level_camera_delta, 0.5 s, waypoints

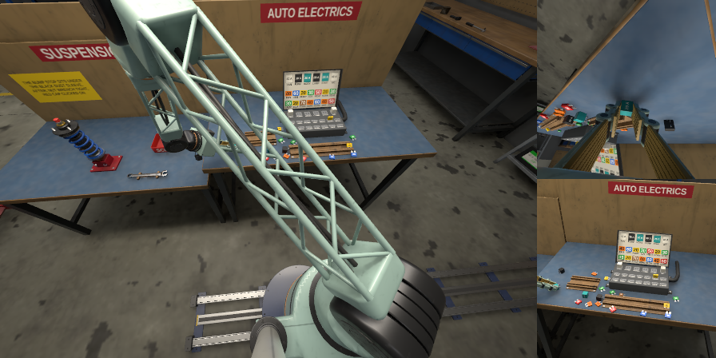R -195 704 701, 50 68 54, -73 0 68, 27. Base. Camera 1585, 0 82 57, 100 0 0

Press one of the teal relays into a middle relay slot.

R505482503497498498490
